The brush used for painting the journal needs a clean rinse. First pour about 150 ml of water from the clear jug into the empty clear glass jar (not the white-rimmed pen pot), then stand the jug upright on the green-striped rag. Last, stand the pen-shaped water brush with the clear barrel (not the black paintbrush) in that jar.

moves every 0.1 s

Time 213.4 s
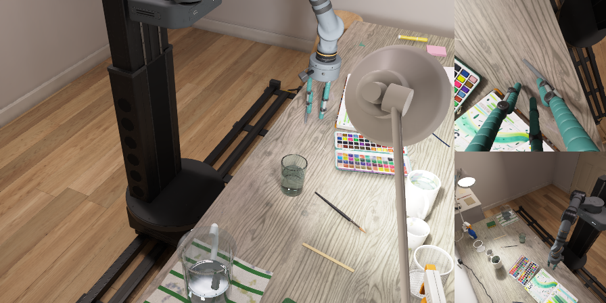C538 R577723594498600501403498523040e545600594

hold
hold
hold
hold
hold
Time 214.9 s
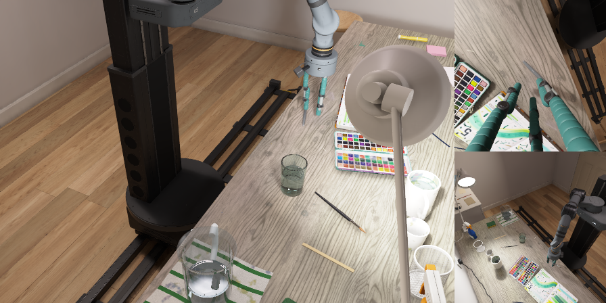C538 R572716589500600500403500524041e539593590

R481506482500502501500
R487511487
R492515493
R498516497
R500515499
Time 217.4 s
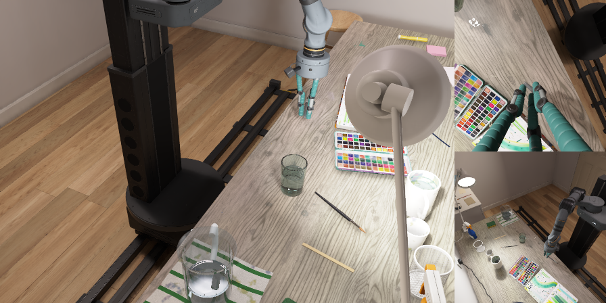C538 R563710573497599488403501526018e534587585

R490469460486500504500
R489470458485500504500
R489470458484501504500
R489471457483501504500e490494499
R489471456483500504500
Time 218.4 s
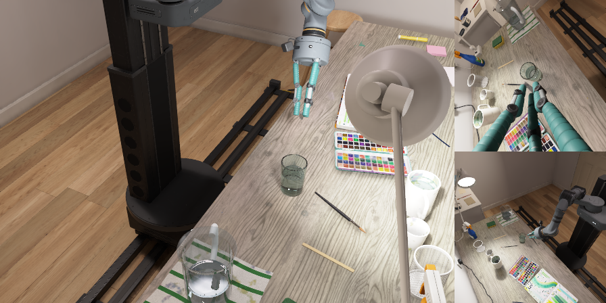C538 R551679525485573434403503526018e526578580

R487479453479500504500e499518492
R487482453479500504500
R487486455479500505500
R489489459480500505500
R491493466483500504500
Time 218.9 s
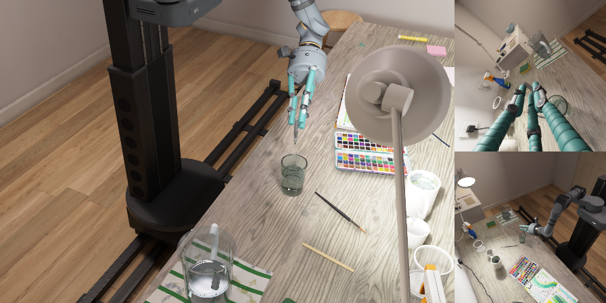C538 R545669501480543412403505524018e527589574

R493495473486500503500
R494497481490500502500
R496499489493500501500
R499500495
hold
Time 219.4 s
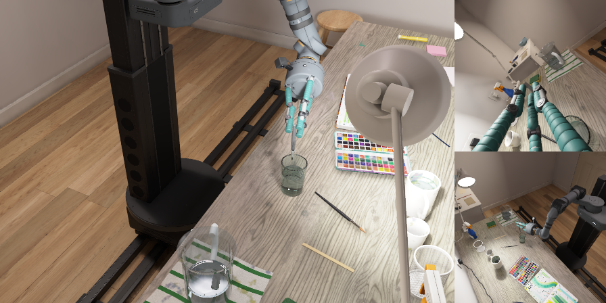C538 R542668491479527406403506524018e528598570

R500500500
hold
R499501500
R500505501
R500511503499500501500
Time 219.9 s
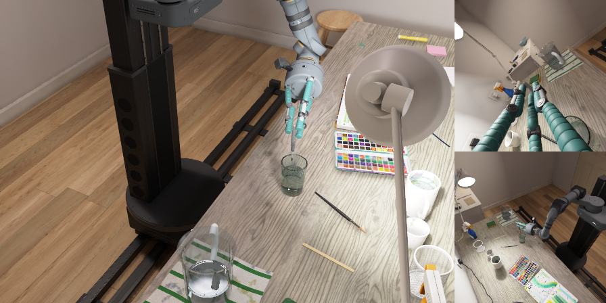C538 R542669491479527406403506524018e528599570

R500519505498500502500
R501527507
R501532509499499501500
R502534510e503534508
R502531509500500500500
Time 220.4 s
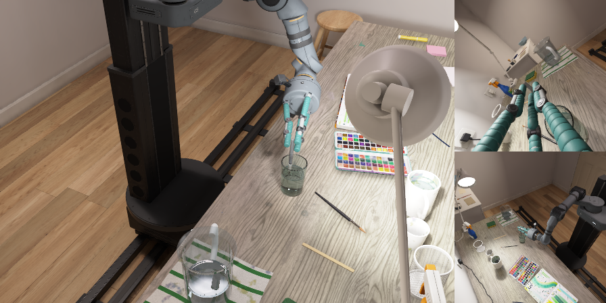C538 R543684495479524405403504523018e532614573

R501527507
R501521506
R501515504
R501510503
R501506502
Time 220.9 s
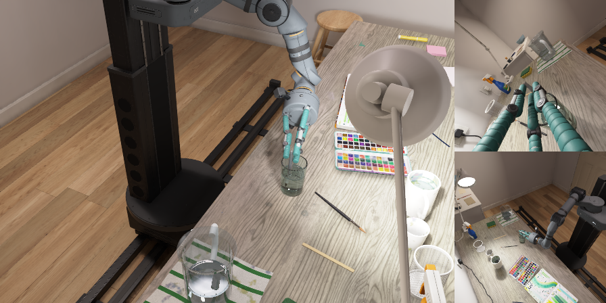C538 R543694498478524405403504523018e533624575

hold
hold
hold
R500500500500500500511
R500500500
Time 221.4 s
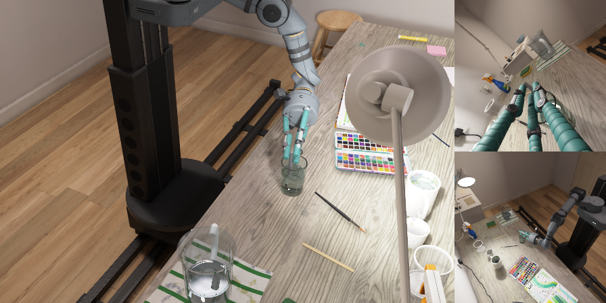C538 R543695499479524405403504523018e533624575

hold
hold
hold
R500498502
R501495506
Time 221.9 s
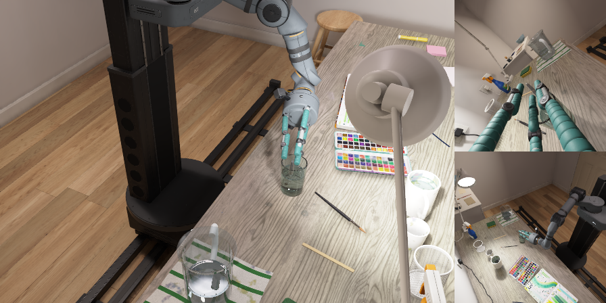C538 R543694499479524405403504523029e533624575

R502491511
R504486516500500500513
R505478518
R505473519500500500528
R504470517
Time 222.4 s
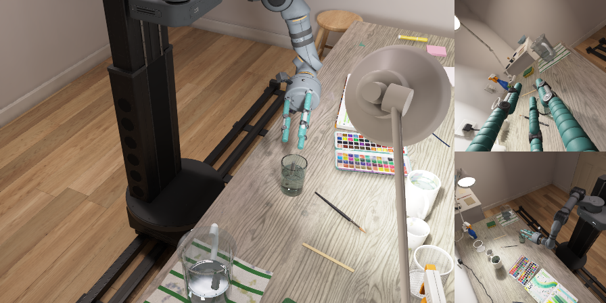C538 R545685507479524405403504522043e535614581

R502469515500501500521
R502476511
R502485507
R501492503
Re498502502
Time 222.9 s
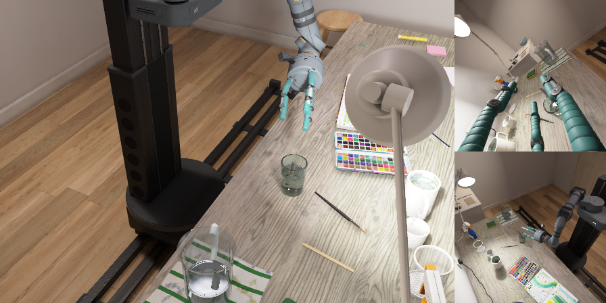C538 R546674513479525405403504523064e536603585

hold
hold
hold
hold
hold
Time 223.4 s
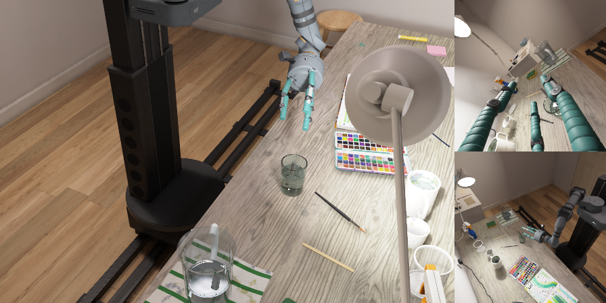C538 R546674513479524405403504523064e535603585

hold
hold
hold
hold
hold
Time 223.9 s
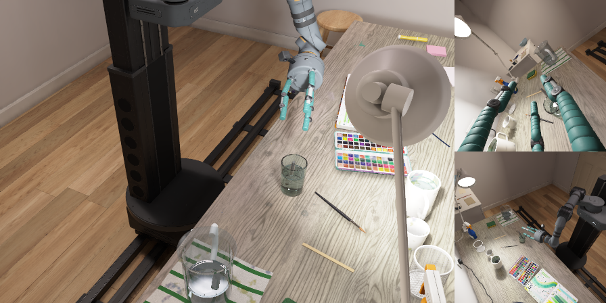C538 R546674513479524405403504523064e535603585

hold
hold
hold
hold
hold
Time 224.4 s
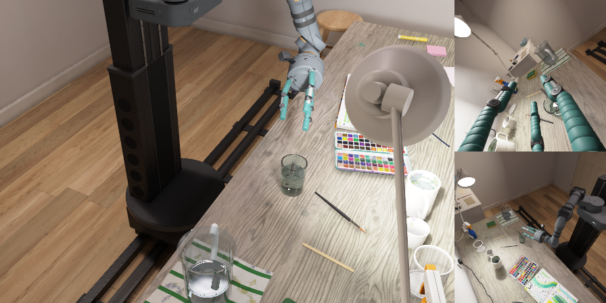C538 R546674513479524405403504523064e535603585

done
